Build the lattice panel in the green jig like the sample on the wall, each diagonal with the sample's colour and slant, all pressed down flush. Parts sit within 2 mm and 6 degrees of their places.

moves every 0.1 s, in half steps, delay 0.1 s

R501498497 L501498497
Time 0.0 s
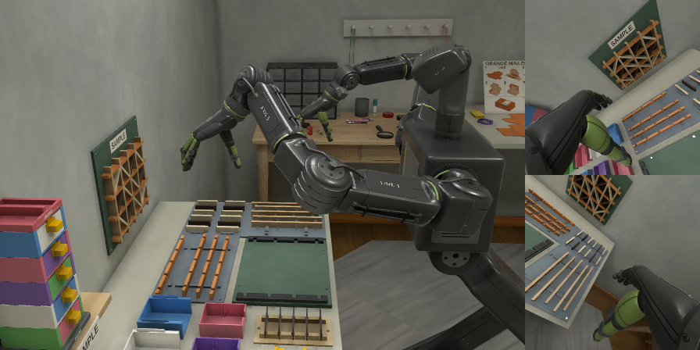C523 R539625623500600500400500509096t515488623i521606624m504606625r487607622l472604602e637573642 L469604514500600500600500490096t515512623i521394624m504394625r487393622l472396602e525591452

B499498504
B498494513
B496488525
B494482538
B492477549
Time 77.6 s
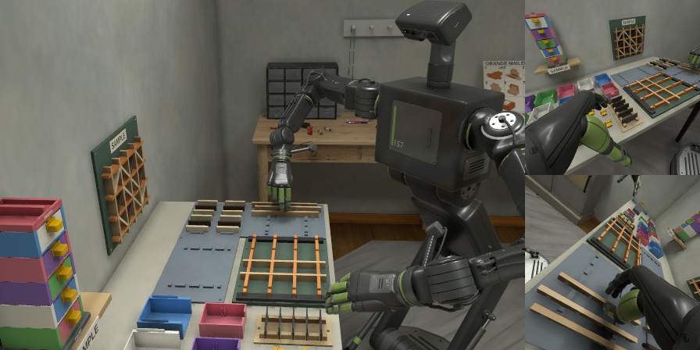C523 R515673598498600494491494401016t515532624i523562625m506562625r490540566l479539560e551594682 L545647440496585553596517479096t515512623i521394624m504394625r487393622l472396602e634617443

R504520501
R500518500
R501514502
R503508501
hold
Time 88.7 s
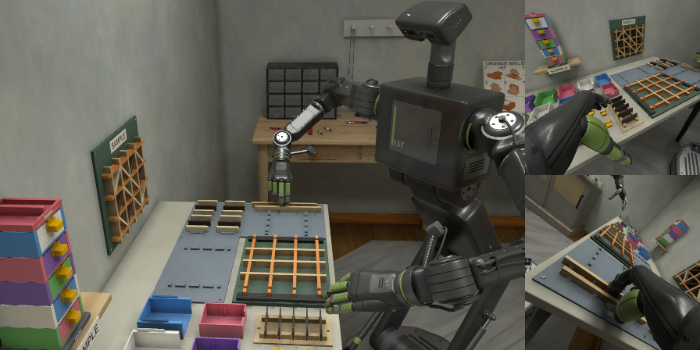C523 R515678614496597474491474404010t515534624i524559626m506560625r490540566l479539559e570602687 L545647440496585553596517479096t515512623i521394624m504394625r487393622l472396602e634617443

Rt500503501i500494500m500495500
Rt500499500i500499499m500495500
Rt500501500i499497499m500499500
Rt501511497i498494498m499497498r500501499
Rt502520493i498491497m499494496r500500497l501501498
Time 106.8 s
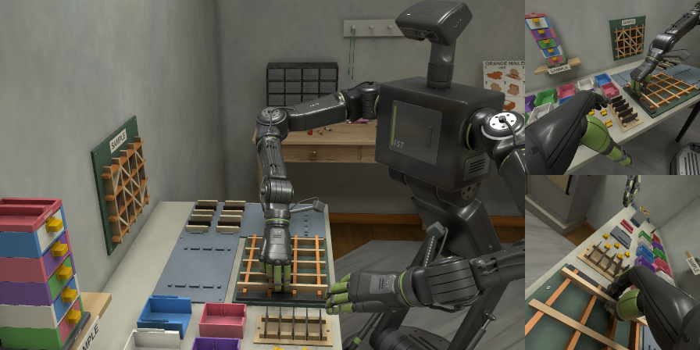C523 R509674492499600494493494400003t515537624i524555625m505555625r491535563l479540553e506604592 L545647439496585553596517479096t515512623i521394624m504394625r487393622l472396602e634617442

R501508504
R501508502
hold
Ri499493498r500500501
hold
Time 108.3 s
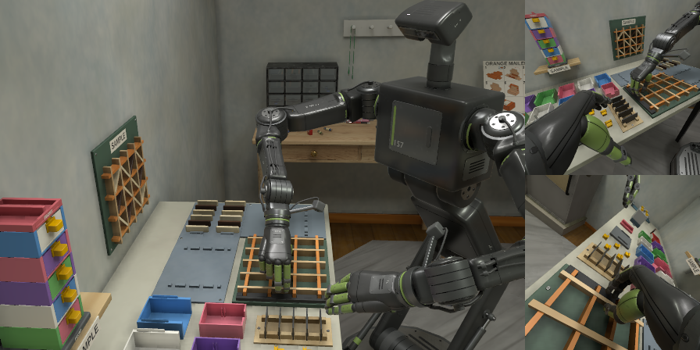C523 R509673492499600494493494400016t515531624i524563625m506561625r491537564l479539556e506604592 L545647439496585553596517479096t515512623i521394624m504394625r487393622l472396602e634617442

R483480542l500500502
R470490566500502500500r499501501e489486559
R464496583r499501501l500500501e490486574
R460498591
R461498593r500501501l500500501
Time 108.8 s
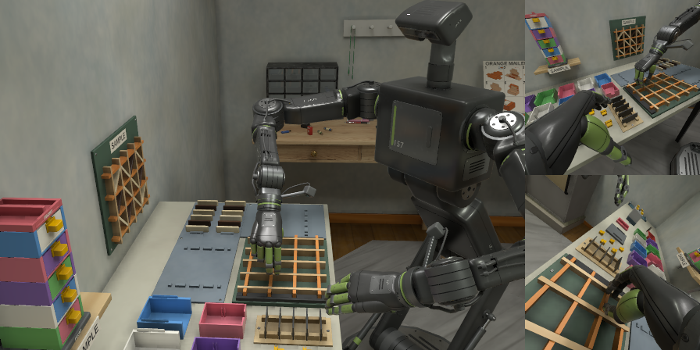C523 R503668505499600494492494401016t515531624i524562625m506562625r490539565l479539559e503600605 L545647439496585553596517479096t515512623i521394624m504394625r487393622l472396602e634617442

R462498590
R461498588
R459498589e512492576
R460498591498500501500e518496574
R462498590e521502571
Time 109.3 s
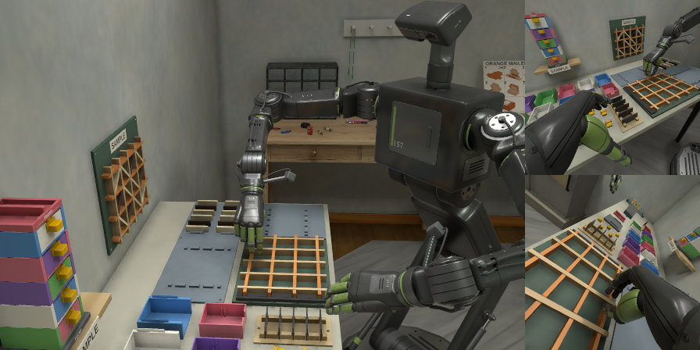C523 R492668529499600494492494401016t515531624i524562625m506562625r490540566l479539560e505598628 L545647440496585553596517479096t515512623i521394624m504394625r487393622l472396602e634618442

R460498591e523502566
R460502591e523502558
R459498589
R461502588
R461506586
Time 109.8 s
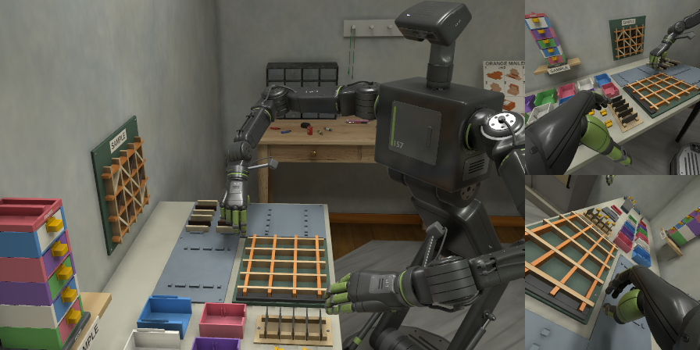C523 R481668554498600493492493401016t515531624i524562625m506562625r490540566l479539560e512599646 L545647440496585553596517479096t515512623i521394624m504394625r487393622l472396602e634617442

R466510578500500500500
R472512565
R480514545
R487514528
R496508512
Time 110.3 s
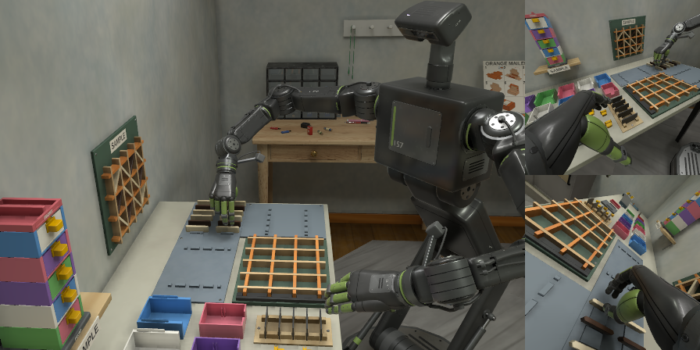C523 R472671573499600493491492401016t515531624i524562625m506562625r490540566l479539560e518601655 L545647440496585553596517479096t515512623i521394624m504394625r487393622l472396602e634617442

R501500504
hold
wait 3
R502498499
R501498497
hold
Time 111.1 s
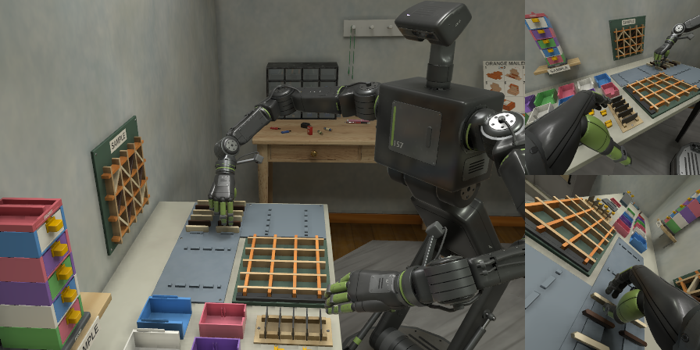C523 R471673574498600493492493401016t515531624i524562625m506562625r490540566l479539560e518601655 L545647440496585553596517479096t515512623i521394624m504394625r487393622l472396602e634617442

hold
hold
R503506501
R503516501
R502520499
R502518499
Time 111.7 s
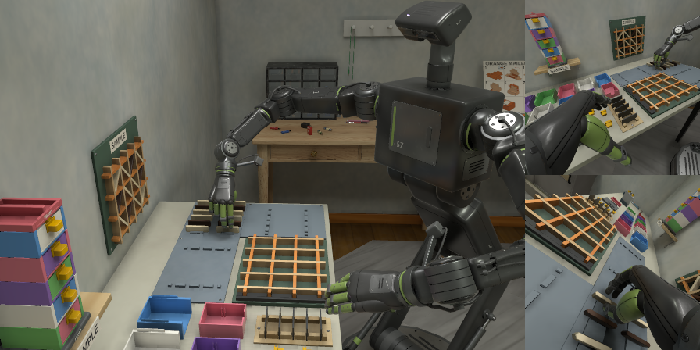C523 R471675574499600493491493401016t515531624i524562625m506562625r490540566l479539560e518602655 L545647440496585553596517479096t515512623i521394624m504394625r487393622l472396602e634617442

R503512501
R503506501
hold
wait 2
Rt500505500i500495500m500496500
hold
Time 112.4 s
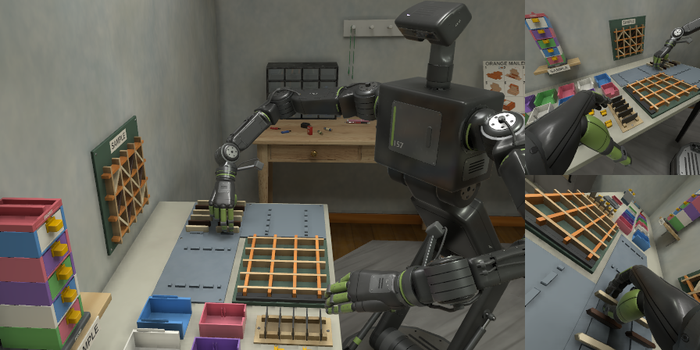C523 R471678574498600493491493401016t515531624i524562625m506562625r490540566l479539560e517603654 L545647440496585553596517479096t515512623i521394624m504394625r487393622l472396602e634617442

Rt500505500i500495500m500495500
Rt500505500i500494500m500495500
Rt500505500i500494500m500495500
Rt500504499i499498499m500499499
Rt501511496i498496498m500497498r500501498l500501498
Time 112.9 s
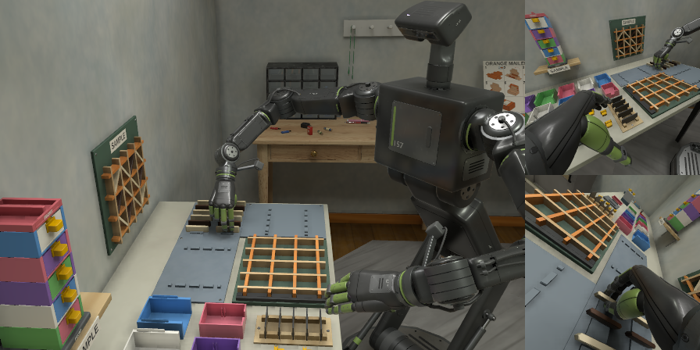C523 R471678574498600493491493401005t515536625i525555626m506556626r490540566l479539560e517603654 L545647440496585553596517479096t515512623i521394624m504394625r487393622l472396602e634617442

Rt502517493i498493496m500494496r500500497l501500497
Rt502517493i498492496m500493496r500500497l501500497
Rt501517494i498490496m499491496r500500497l501501497
Rr500500497l501500497
Rr500500497l500500498
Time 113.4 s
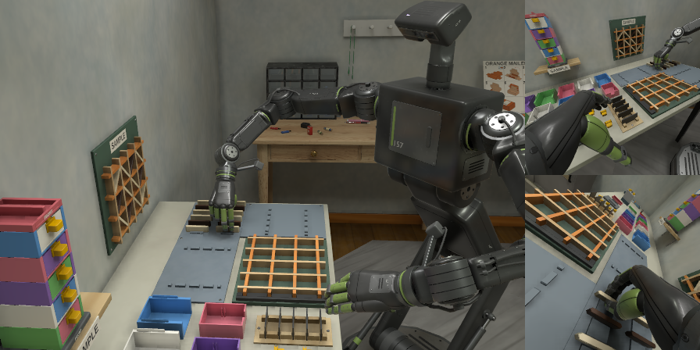C523 R471678574498600493491493401003t515538624i524556625m507556625r490540563l479539557e517603654 L545647440496585553596517479096t515512623i521394624m504394625r487393622l472396602e634617442

Rt502517494r500500497l500500498
Rr500498500
hold
hold
Rr500498501
hold
Rr500498501
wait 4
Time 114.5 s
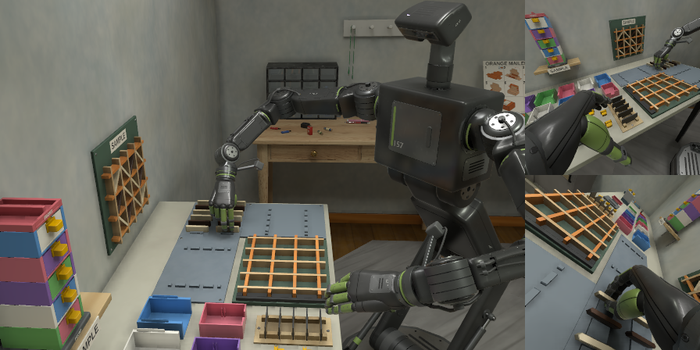C523 R471678574498600493491493401003t515538624i524556625m506556625r491536562l479540553e517603654 L545647440496585553596517479096t515512623i521394624m504394625r487393622l472396602e634617442

R500490500
R500480500
R503468501e502484506
R506460498e503478508
R513460483500496500500
R528468465500490500500
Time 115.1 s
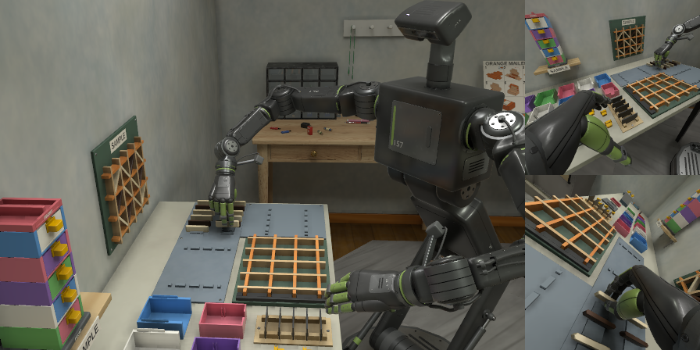C523 R471672574498600493491493401003t515538624i524555625m506556625r491536562l479540553e518600655 L545647440496585553596517479096t515512623i521394624m504394625r487393622l472396602e634617442

R543480442499482503500
R555492427499478503500
R560496419499476503500
R560496419499476503500e474504452
R561498421499476503500e471500442
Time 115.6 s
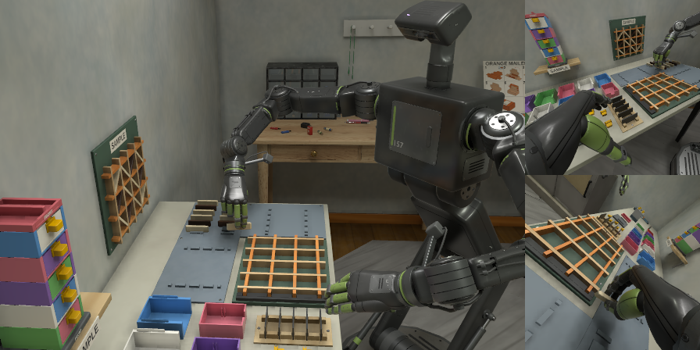C523 R483668558498600492508492401003t515538624i524555625m506556625r491536562l479540553e514600649 L545647440496585553596517479096t515512623i521394624m504394625r487393622l472396602e634617442

R561498421499476503500
R559498422501476502500
R559496422499476503500
R559498422499476503500
R561498421498476501500e484508419
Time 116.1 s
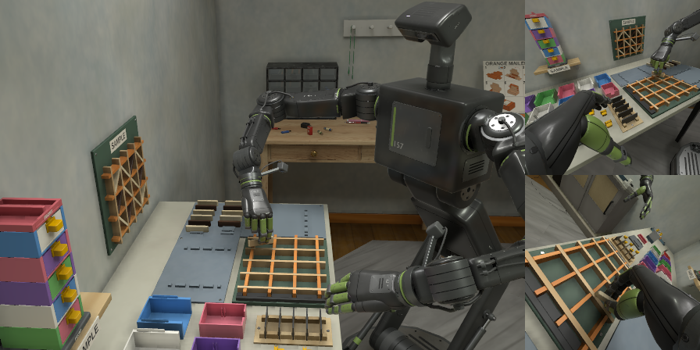C523 R499668536497600491531493405003t515538624i524555625m506556625r491536562l479540553e507602632 L545647440496585553596517479096t515512623i521394624m504394625r487393622l472396602e634618442

R558498420498476501500e488504417
R559498422499476503500
R559498422499476503500
R558496424499476503500
R552498432499478503500
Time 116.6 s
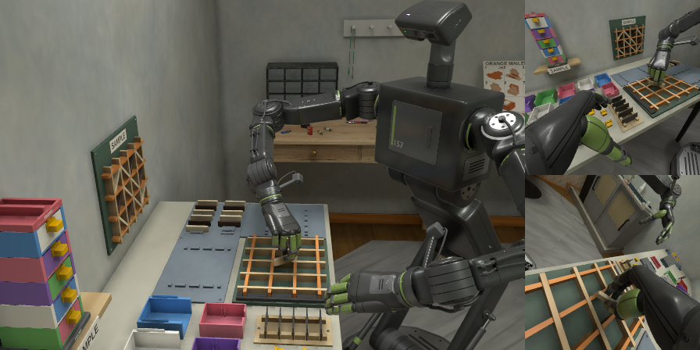C523 R515668513498600490552493415003t515538624i524555625m506556625r491536562l479540553e504604610 L545647440496585553596517479096t515512623i521394624m504394625r487393622l472396602e634617443

R544500444499482503500e509506431
R529506462498488501500e509504452
R518510479498494501500
R510508492
hold
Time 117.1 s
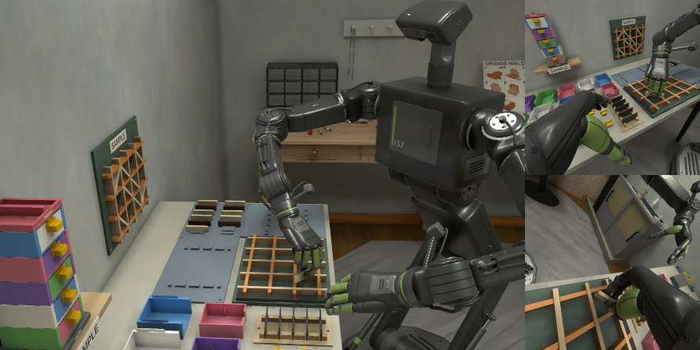C523 R525669499498599490564493423003t515538624i524555625m506556625r491536562l479540553e506606594 L545647439496585553596517479096t515512623i521394624m504394625r487393622l472396602e634617442

hold
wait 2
R499498504
R498498505
hold
hold
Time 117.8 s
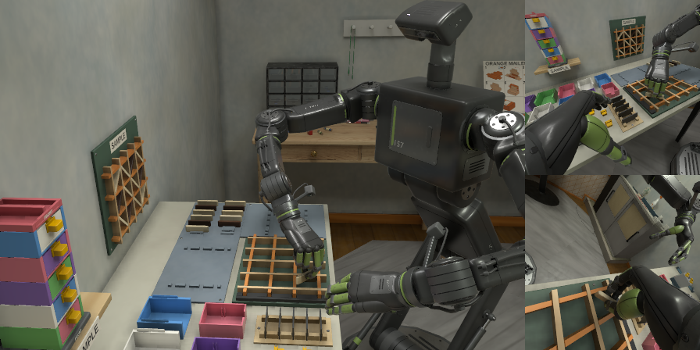C523 R525670499498599489564493423003t515538624i524555625m506556625r491536562l479540553e506606594 L545647439496585553596517479096t515512623i521394624m504394625r487393622l472396602e634617442

R501498504
hold
R501500504501498502500
R503504501503498503500
R503508501504500505500
R503506501
R503502503501500502500
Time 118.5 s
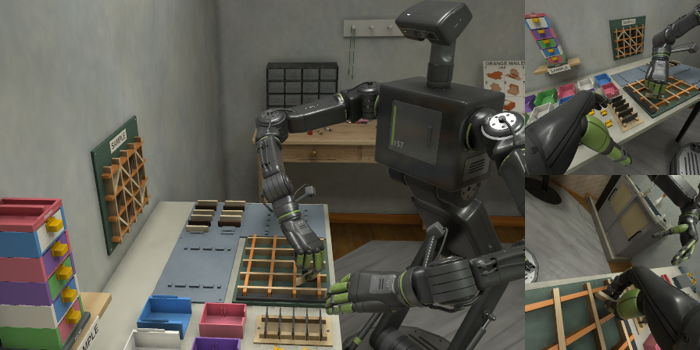C523 R525671499496600491564496423003t515538624i524555625m506556625r491536562l479540553e506606593 L545647439496585553596517479096t515512623i521394624m504394625r487393622l472396602e634617442

R504502505501500502500
R505500507
R504500505
R501502504501500497500
R501506502504500494500
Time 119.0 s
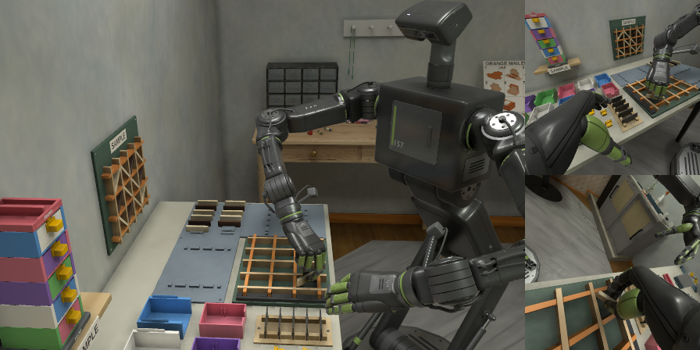C523 R526672500495600492564497423003t515538624i524555625m506556625r491536562l479540553e506606593 L545647439496585553596517479096t515512623i521394624m504394625r487393622l472396602e634617442

R500508500506500494500
R498510501504500494500
R498508501502500495500
R501508502
R501510502
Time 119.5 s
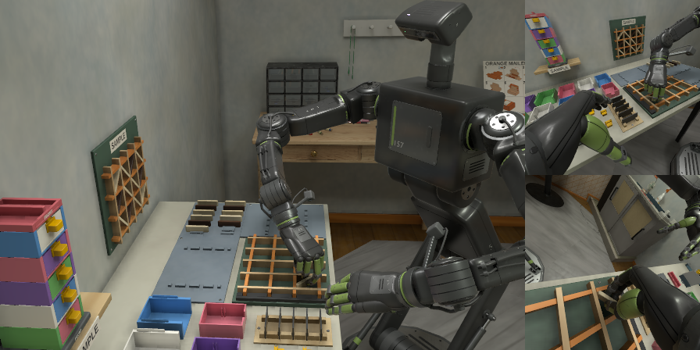C523 R525675499500600496564497423003t515538624i524555625m506556625r491536562l479540553e507608591 L545647439496585553596517479096t515512623i521394624m504394625r487393622l472396602e634617442

R501508502
R501504502
hold
hold
R501498504t501512496i499493497m500494497r500499501
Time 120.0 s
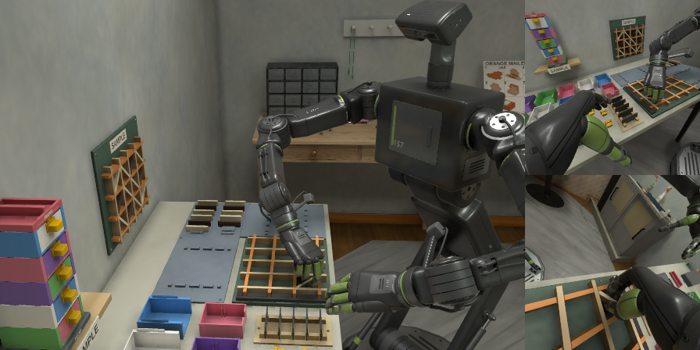C523 R525677499500600496564497423003t515538624i524555625m506556625r491536562l479540553e508610590 L545647440496585553596517479096t515512623i521394624m504394625r487393622l472396602e634617442

Rt500504499i500498499m500498499r500500501
R501496502t500499500i500501500m500501500r500501500
R501492502t500497500i500504500m500503500r500501499
R501486502t500495500i500506500m500505500
R501478504t500495500i500506500m500505500r500501501l500500503
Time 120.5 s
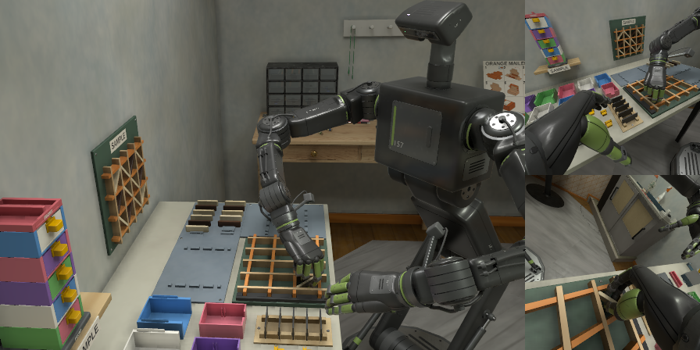C523 R525676499500600496564497423007t515535625i524557625m506558625r491536562l479540553e507610590 L545647439496585553596517479096t515512623i521394624m504394625r487393622l472396602e634617442

R501470504t500497500m500503500
R498466505i499502500r500503503l500500503
R488470521500506500500l500500503e491478522
R475478543500512500500l500500502e487478541
R458490568499516498500l500500502e486486569
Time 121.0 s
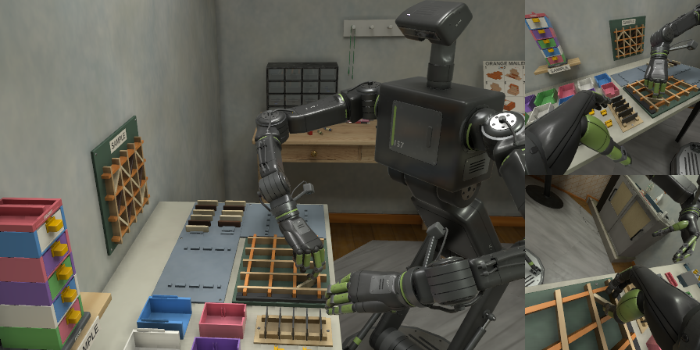C523 R524669501500600496563497422016t515531625i524563625m506562625r491539564l479540557e506605593 L545647439496585553596517479096t515512623i521394624m504394625r487393622l472396602e634617442

R447496585499522498500r499501501
R444498592499524498500i500499500l500499501
R444498592497524499500
R444500592500524500500e508490595
R444498592500524500500e513490584
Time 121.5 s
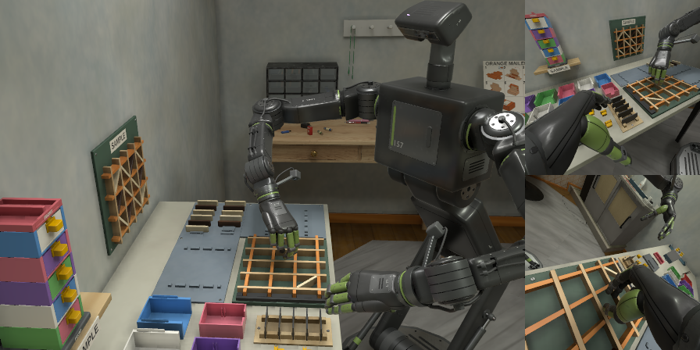C523 R510668522500600495546495411016t515531625i523562625m506562625r490540566l479539559e504603618 L545647440496585553596517479096t515512623i521394624m504394625r487393622l472396602e634617442

R443496590499524498500e519494582
R444500592499524498500e523494581
R446500592500522500500e526496573
R443498590500524500500e528496566
R443496590498524501500e531494563
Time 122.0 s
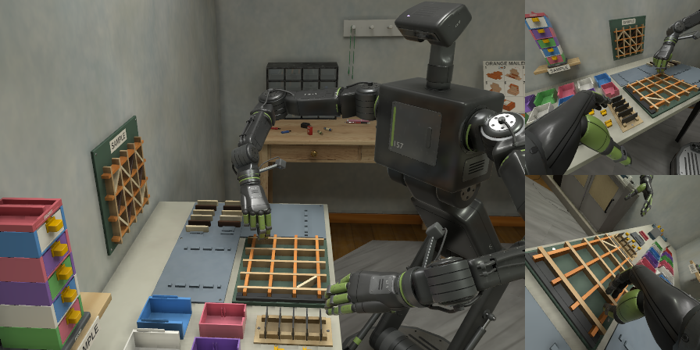C523 R495668547500600494525495403016t515531625i523562625m506562625r490540566l479539560e510601641 L545647440497585553596517479096t515512623i521394624m504394625r487393622l472396602e634617442

R444502592499524498500e531496557
R443502590499524498500e531496551
R444506588500524500500e528494543
R452510579500520500500
R460512565500516500500
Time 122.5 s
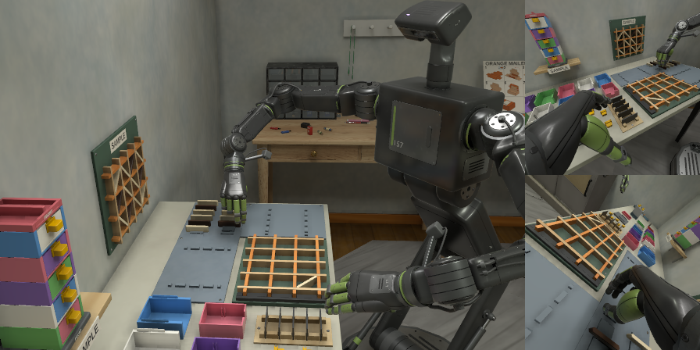C523 R480669570499600493504493400016t515531625i523562625m506562625r490540566l479539560e519599656 L545647440496585553596517479096t515512623i521394624m504394625r487393622l472396602e634617442

R473514548500512500500
R483512529500508500500
R494506513500504500500
hold
R502498499
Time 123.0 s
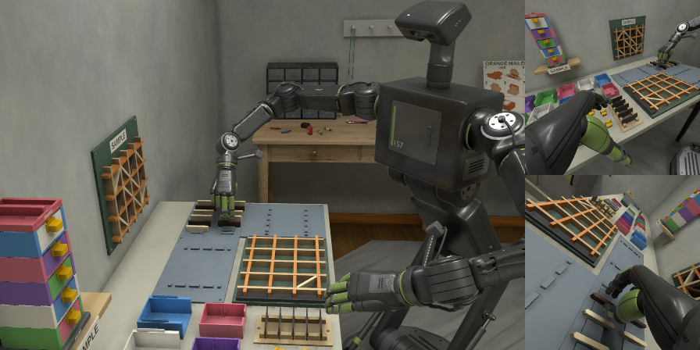C523 R472673583499600493492493401016t515531625i523562625m506562625r490540566l479539560e521599660 L545647440496585553596517479096t515512623i521394624m504394625r487393622l472396602e634617442

hold
R502500499
R502508499
R502516499
R503520501
R503518501
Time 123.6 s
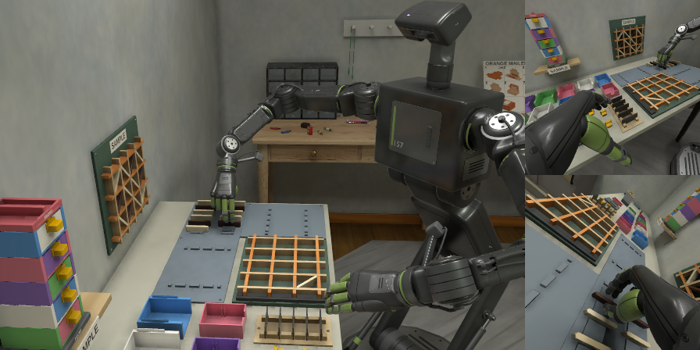C523 R472675583499600493492493401016t515531625i523562625m506562625r490540566l479539560e521600659 L545647440496585553596517479096t515512623i521394624m504394625r487393622l472396602e634617442

R502512499
R502506499
hold
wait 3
R502498499
R504498499t500501500
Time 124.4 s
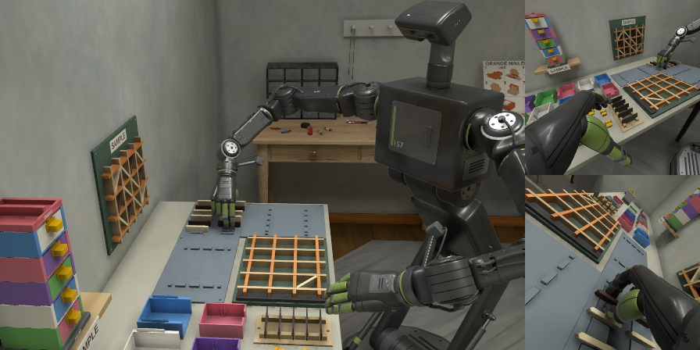C523 R472678583499600493492493401016t515531625i523562625m506562625r490540566l479539560e521602659 L545647440496585553596517479096t515512623i521394624m504394625r487393622l472396602e634617442

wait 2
R502498499
hold
Rt500506500i500496500m500495500
hold
Rt500506500i500496500m500495500
Rt500505500i500496500m500495500
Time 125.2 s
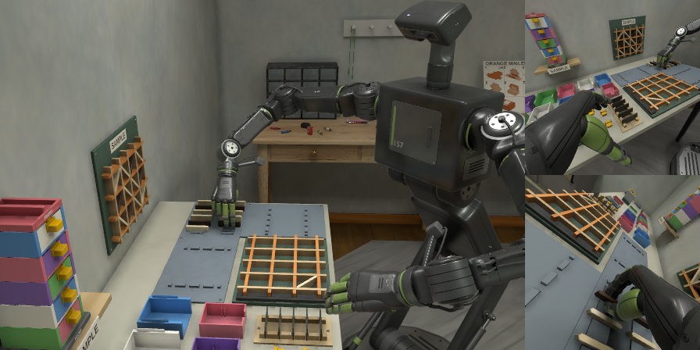C523 R472678583499600493492493401008t515536625i523559625m506558625r490540566l479539560e520602659 L545647440496585553596517479096t515512623i521394624m504394625r487393622l472396602e634617442

Rt500500499i500495500m501500500
Rt501507497i500498499m500497498
Rt501514495i499496498m500495497r500501498l500500498
Rt502520493i498494497m499492496r500500497l501500497
Rt502518494r500500497
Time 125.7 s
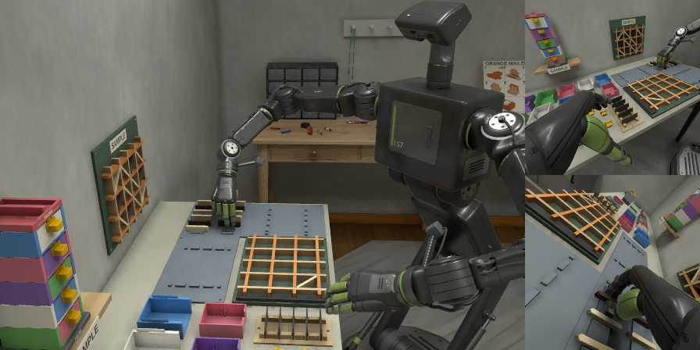C523 R472678583499600493492493401004t515538624i524557625m507557625r490540565l479539559e520602659 L545647440496585553596517479096t515512623i521394624m504394625r487393622l472396602e634617442

Ri499492497r500500497l501501497
Rt501516494r500500497
Rr500500497l500500498
Ri498492497r500501497l500500498
Rr500498500
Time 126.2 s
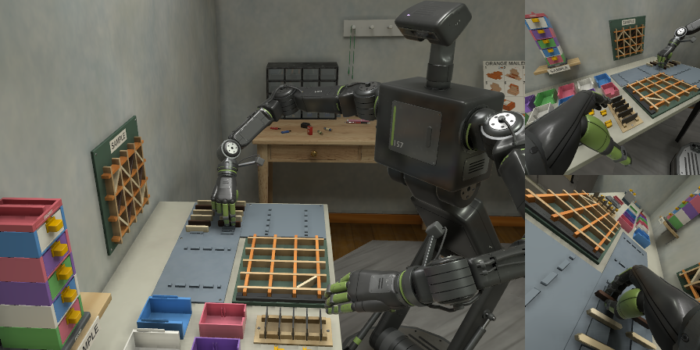C523 R472678583499600493492493401003t515539624i524557625m506557625r490540560l479540554e520602659 L545647440496585553596517479096t515512623i521394624m504394625r487393622l472396602e634617442

hold
Rt502516494
Rr500498501
hold
Rr500498501
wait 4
R503488501
R503478501
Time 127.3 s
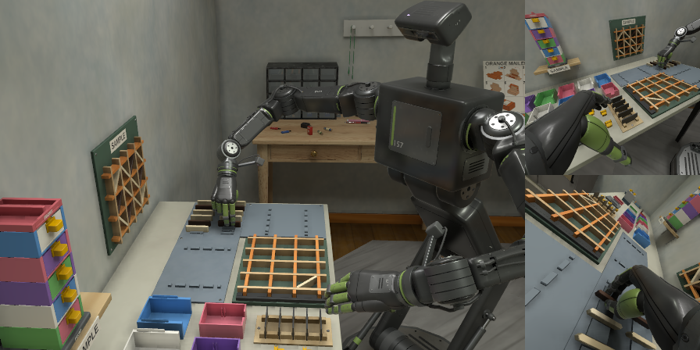C523 R472678583499600493492493401003t515539624i523557625m506557625r490536562l479540553e520602659 L545647440496585553596517479096t515512623i521394624m504394625r487393622l472396602e634617442

R502468499
R502460495500502500500
R510462481500506500500
R520468461501512502500
R531482438501518502500
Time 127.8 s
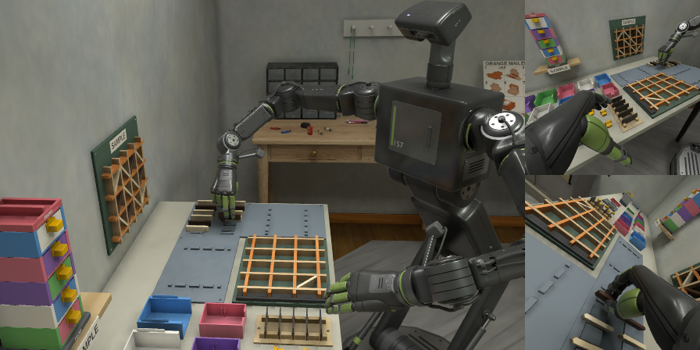C523 R473670581499600493490493401003t515539624i523557625m506557625r490535562l479540553e522599660 L545647440496585553596517479096t515512623i521394624m504394625r487393622l472396602e634617442

R539492418501522502500e477490472
R544498410501522502500
R546496407501524502500
R544498410503524501500
R542496411501526502500
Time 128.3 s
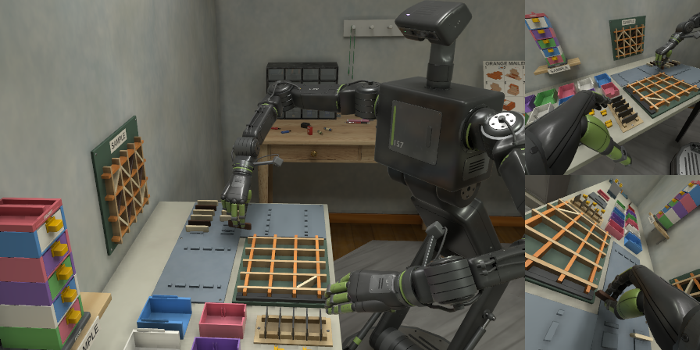C523 R483668560496600495471494404003t515539624i523557625m506557625r490535562l479540553e516597653 L545647440496585553596517479096t515512623i521394624m504394625r487393622l472396602e634617443

R542496411501526502500
R542496411499526503500
R544498408501524502500
R542498411501524502500e475522401
R542498411501526504500
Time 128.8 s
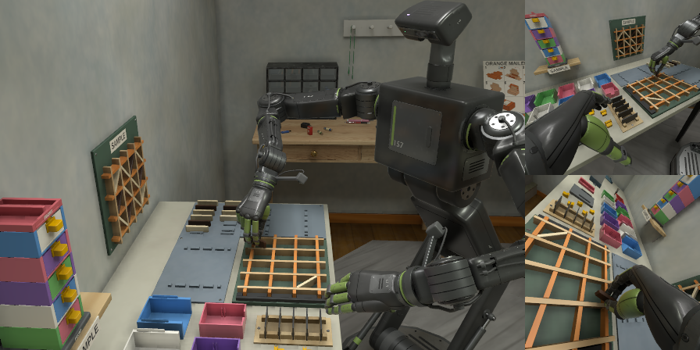C523 R494668535494600497451495413003t515539624i523557625m506557625r490535562l479540553e507604632 L545647440496585553596517479096t515512623i521394624m504394625r487393622l472396602e634617442

R542498411501526504500
R545498412501524502500
R542498415501522502500e508516385
R536498423501520502500e514510395
R530500436501518502500e519512410
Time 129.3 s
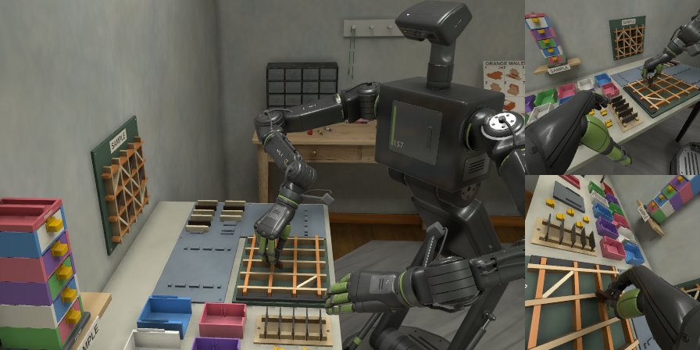C523 R505668510492600500432495427003t515539624i523557625m506557625r490535562l479540553e505609602 L545647439496585553596517479096t515512623i521394624m504394625r487393622l472396602e634617442

R522506456501512502500e518510436
R515510476499508503500e514512461
R506506492
R502502499
hold
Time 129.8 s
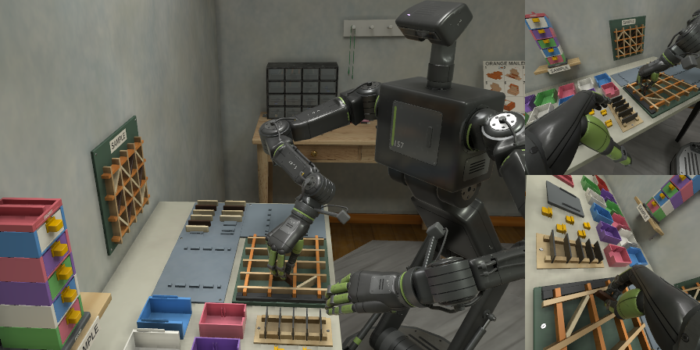C523 R511670499491600502425494434003t515539624i523557625m506557625r490535562l479540553e509612587 L545647439496585553596517479096t515512623i521394624m504394625r487393622l472396602e634617442

hold
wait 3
R499498504
hold
hold
hold
